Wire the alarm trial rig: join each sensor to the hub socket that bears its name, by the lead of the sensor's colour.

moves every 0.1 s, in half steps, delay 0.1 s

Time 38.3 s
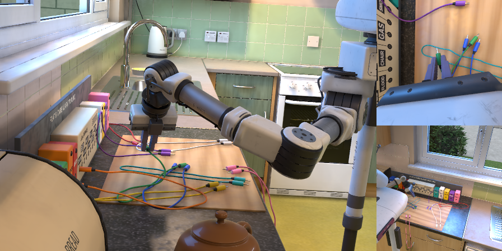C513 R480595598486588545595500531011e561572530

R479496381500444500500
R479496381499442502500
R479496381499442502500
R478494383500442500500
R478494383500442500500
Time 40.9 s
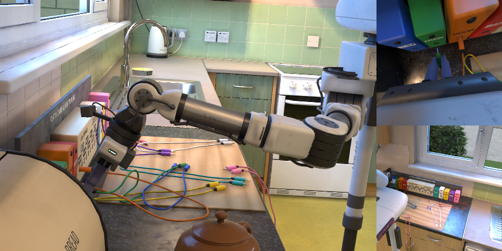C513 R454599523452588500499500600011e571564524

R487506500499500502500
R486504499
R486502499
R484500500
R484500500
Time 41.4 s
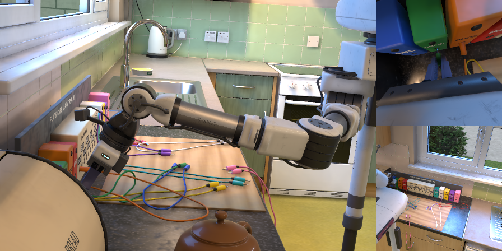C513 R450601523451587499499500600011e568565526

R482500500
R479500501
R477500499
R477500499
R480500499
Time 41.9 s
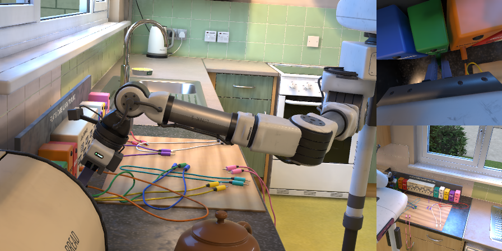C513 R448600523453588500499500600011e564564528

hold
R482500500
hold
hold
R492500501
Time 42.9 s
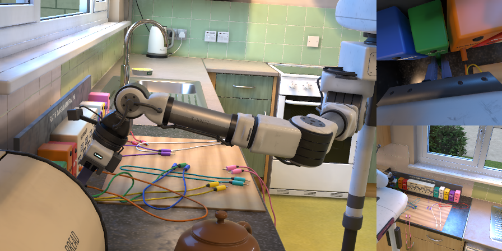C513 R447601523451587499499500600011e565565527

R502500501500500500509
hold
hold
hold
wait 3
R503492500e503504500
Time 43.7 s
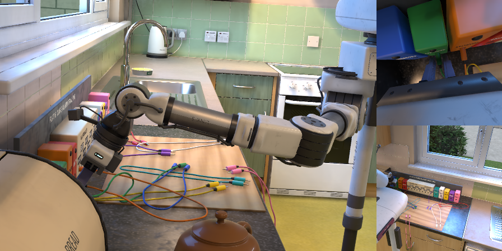C513 R447601523451587499499500600020e565565527

R510484500
R527474502
R540466508501504498500
R551466526500518497500
R554474550499534494500
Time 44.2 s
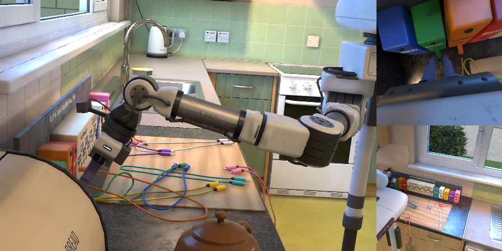C513 R453595524452587500500500600020e569564525

R557488576499552492500
R553498596499564489500
R551504605496572489500
R551504607495574488500
R551504607493574489500
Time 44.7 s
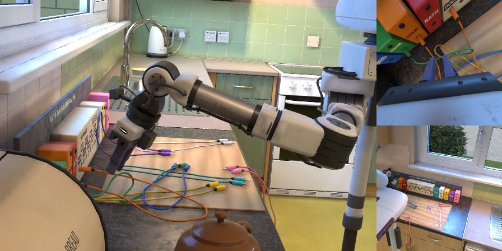C513 R467592544462591519546501589020e575564522

R551502607492572491500
R551502607492572491500
R553502609491574492500
R551504607489574494500e463500516
R551504607490572497500e457498521
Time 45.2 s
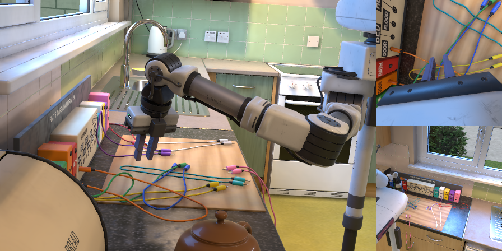C513 R482592573487595529592501540020e570563525

R551502607490572497500e454498524
R551500605488572498503
R550504603489570501500e453474529
R548508599490566502500e459458528
R539516579493554502500
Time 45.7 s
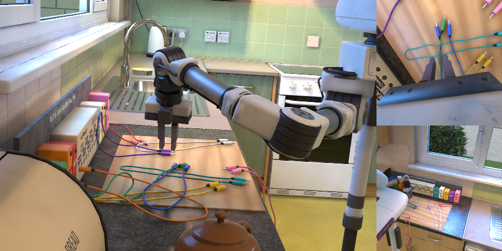C513 R496593601505598521597501474020e558560531

R528526557496536502500
R516528531497518500500
R507524511500506500500
R502514501
R500506500
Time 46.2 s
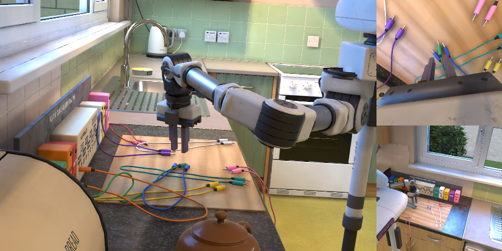C513 R502599614509599514585500447023e552558536

R499502502500500500500
R499502502
hold
hold
hold
R505502504500500500497
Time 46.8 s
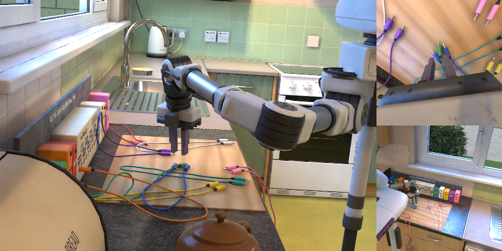C513 R502600614509598515585500447023e552559536

R510506510500502500493
R515512520
R520518529500504500490
R523520532498504499500
R523520532500504500500
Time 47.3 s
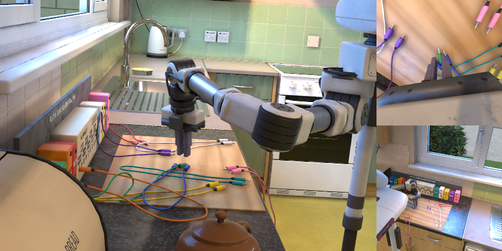C513 R506603619509599514583500445012e551560536

R518520522500504500500
R510522513
R502522504
R498520499501500498503
R500514497
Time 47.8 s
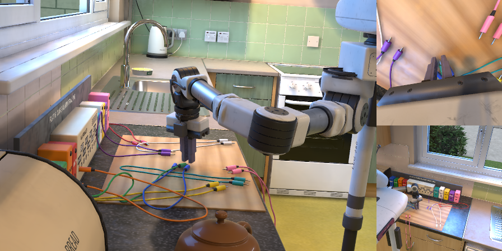C513 R509608623510599514582500443012e549563538

R498508499
R498504499
R500502500499500502495
hold
R500500500500500500485
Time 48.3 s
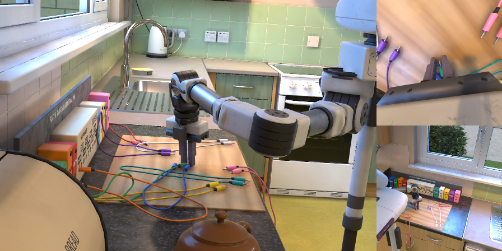C513 R509610623510599514582500443015e549564538

hold
hold
hold
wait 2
R502500507
R507500514
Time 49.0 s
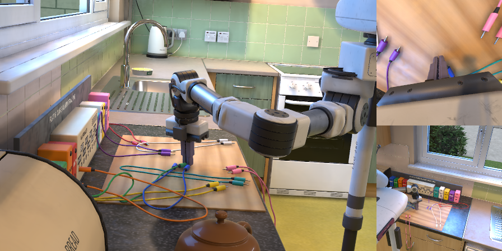C513 R509610623510598514582500443002e549564538

R514498524
R517498530
R515500528
R512500520500500500518
R507500511
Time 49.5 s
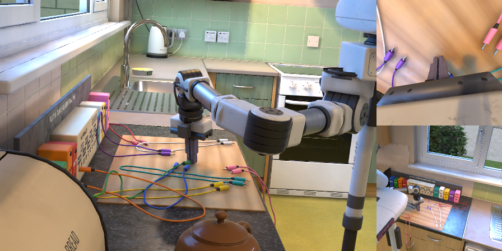C513 R512610629510599514582500443002e546563540

hold
hold
hold
hold
R498498499503500500500
R498496496505500497500
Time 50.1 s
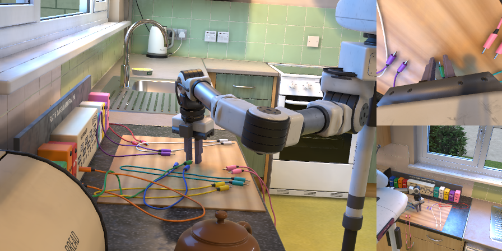C513 R513610630510599514582500443020e545563541

R493496489512500492500
R488496483519500487500
R485498477524500484500
R484498476528500482500
R485498480523500485500
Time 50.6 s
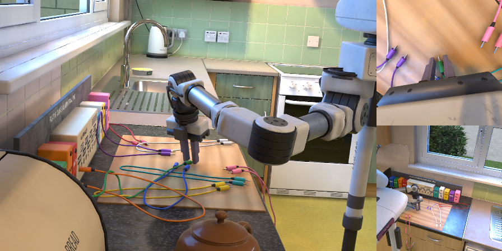C513 R511609627519594527582500443020e550569537

R491498485516500490500
R495498493508500494500
hold
hold
hold
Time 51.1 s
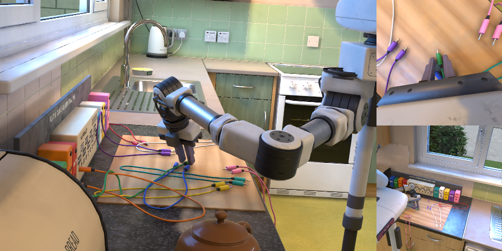C513 R508608624527588539582500443020e553575536

R500504500
R500506500
R500506500
R500504500
hold
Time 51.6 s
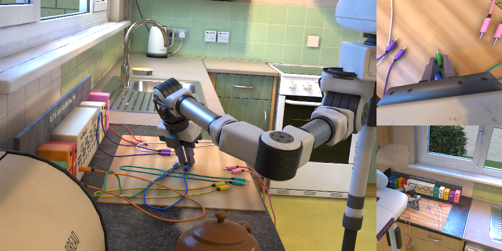C513 R508610624527588539582500443020e553576536

hold
R500500500500500500480
hold
hold
hold
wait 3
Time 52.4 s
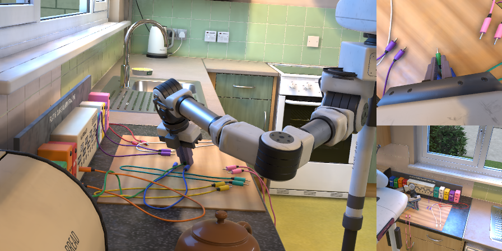C513 R508610624527588539582500443011e553576536

hold
R500490500
R502478501
R506464508
R513456519
R525458536
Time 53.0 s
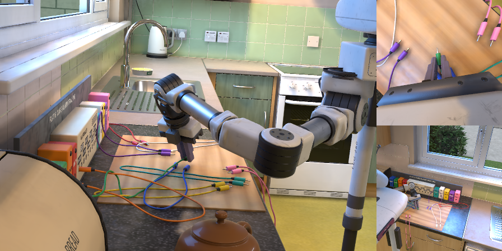C513 R509605624527588539582500443011e552573536

R535466552
R532472552500492500500
R518478541500480500500
R491484511503460500500
R463490482503442500500
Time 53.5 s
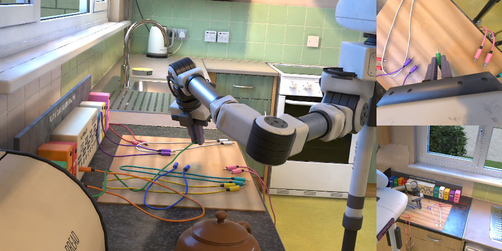C513 R516596635524589540586499449011e548568538

R445492463500430500500
R436494455500426500500
R433496452502424501500
R433496450502422501500
R433496450499422502500
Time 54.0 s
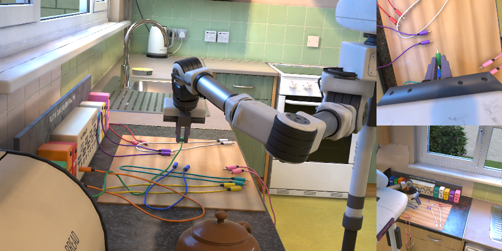C513 R502595627496588547600499510011e559564531

R431496451500422500500
R433494452500422500500e507468498
R434494451500422500500
R434496451499422502500
R433494452500422503500
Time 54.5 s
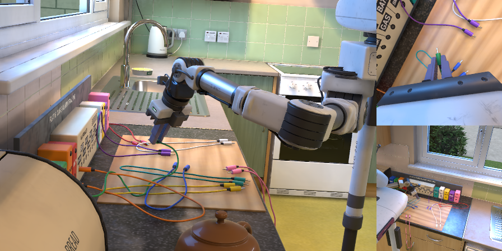C513 R483593614466589532568499573011e563555528

R435494454502424501500
R436498455500428500500
R436506465500442500500
R438512475500460500500
R446518487500478500500
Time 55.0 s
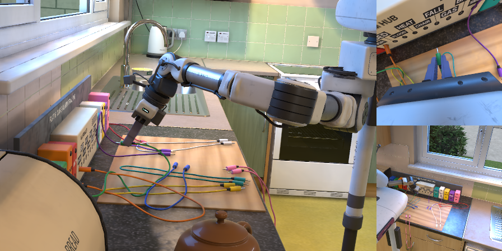C513 R466593602454589504509500600011e556546534

R455516494
R469512500
R480504499
R490500500
R497500500
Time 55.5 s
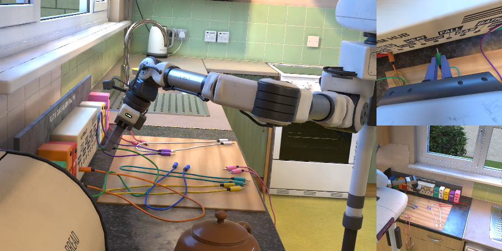C513 R455597600454589499499500600011e549547539

hold
hold
R497502500499500502500
R494506501
R493512499500500503500
R490514500501500506500
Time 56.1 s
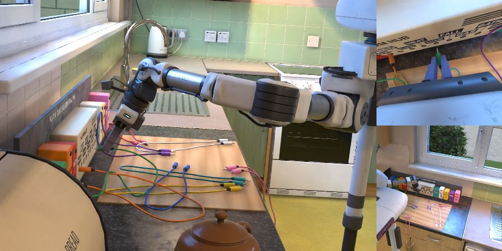C513 R454597600453588499499500600011e548547540

R488514498
R487510500500500503500
R486506499
R486504499
R486502501
